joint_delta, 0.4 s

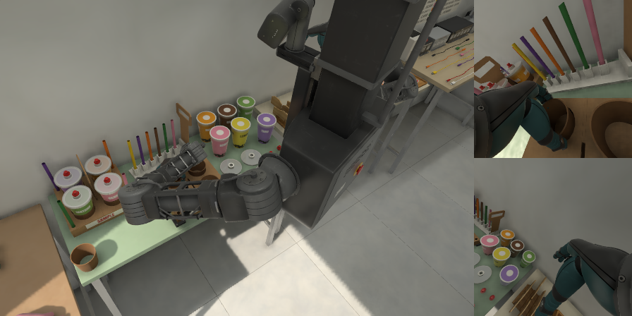R joints -38 68 83 133 90 -98 22, 327 -446 475, 0 0 -100, 100 0 0, 96, tips 15 -12 123, 21 106 124, 4 106 125, -13 107 122. L joints 69 37 -104 104 28 -80 109, 515 149 69, 1 2 -100, -91 -42 -2, 70, tips 15 -5 125, 24 -89 126, 6 -89 125, -10 -42 56. Torso joints 450. Base. Camera -206 662 1151, 41 -53 -74, -75 -66 6

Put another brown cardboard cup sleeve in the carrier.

R501502501499501499500500 L505496487496500506509508t500505500i500495500m500496500r500501500 T499 B500500500
